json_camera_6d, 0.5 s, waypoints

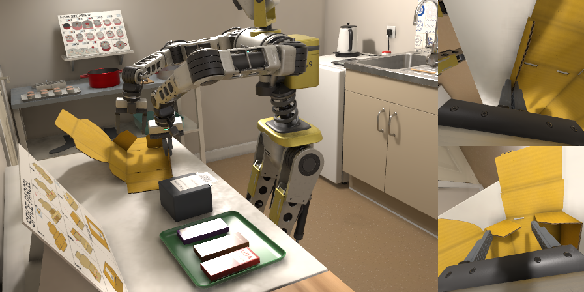R -331 -57 1679, -9 95 31, 97 1 22, 82. L -174 19 1532, 2 82 57, -98 14 -16, 3. Base. Camera 1434, -6 -94 -34
{"right": {"position": [-0.331, -0.057, 1.679], "rotation": [-0.208, -0.325, 0.923, 0.974, 0.014, 0.224], "gripper": 0.082}, "left": {"position": [-0.174, 0.019, 1.532], "rotation": [0.207, 0.558, -0.804, -0.978, 0.135, -0.158], "gripper": 0.003}, "base": [0.000, 0.000, 0.000]}

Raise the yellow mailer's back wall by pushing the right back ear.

{"right": {"position": [-0.300, -0.057, 1.686], "rotation": [-0.211, -0.323, 0.922, 0.976, -0.129, 0.178], "gripper": 0.068}, "left": {"position": [-0.174, 0.026, 1.533], "rotation": [0.227, 0.552, -0.802, -0.974, 0.147, -0.174], "gripper": 0.000}, "base": [0.000, 0.000, 0.000]}
